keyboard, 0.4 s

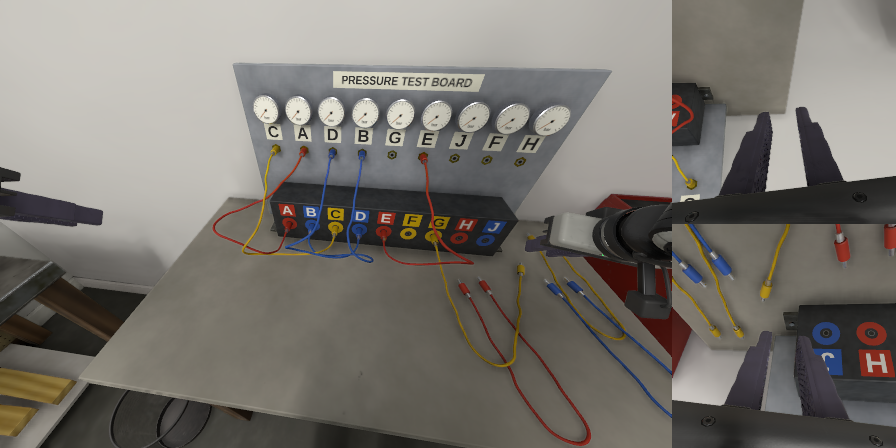R 425 346 310, 24 78 59, -93 0 37, 26. L -394 222 262, -4 77 64, -100 0 -6, 26. Base. Head -4 42. Camera 486, 0 67 74, 100 0 0

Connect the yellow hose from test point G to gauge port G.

R> d35 f50 w16 e10
